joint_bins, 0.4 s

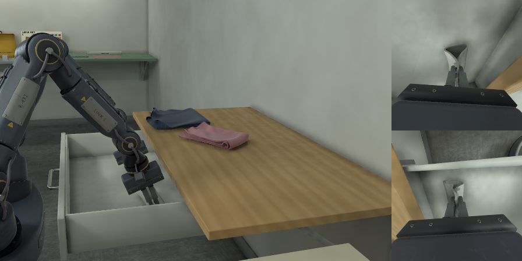R joints -59 56 -43 105 27 20 96, 490 2 802, 36 5 -93, -93 0 -36, 7. L joints 36 36 29 111 -20 20 86, 490 201 799, 32 -41 -85, 93 0 35, 6. Torso joints 435. Base. Camera 267 -1079 1354, 29 91 -28, 95 -30 3

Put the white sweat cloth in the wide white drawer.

127 129 140 149 135 100 127 10 133 129 121 149 123 102 123 9 128 128 128 128
